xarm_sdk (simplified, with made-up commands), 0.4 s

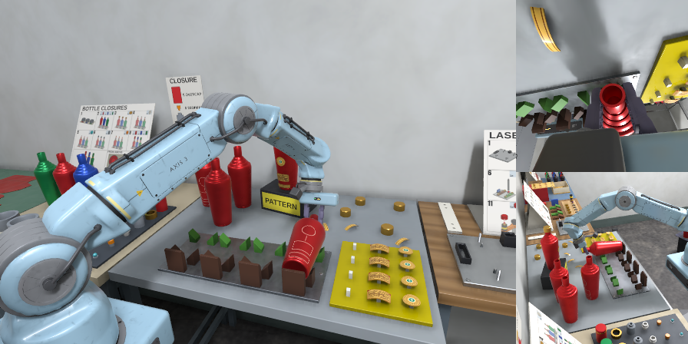R 581 -304 56, -36 1 -93, -3 -100 0, 27. Base. Camera -195 -453 500, 88 33 -34, 32 -94 -8
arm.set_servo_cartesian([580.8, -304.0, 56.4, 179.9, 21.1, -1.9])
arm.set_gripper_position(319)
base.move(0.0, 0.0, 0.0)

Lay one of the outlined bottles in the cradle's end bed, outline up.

arm.set_servo_cartesian([577.3, -305.3, 43.9, 167.8, 20.1, -6.4])
arm.set_gripper_position(4)
base.move(0.0, -0.2, 0.0)
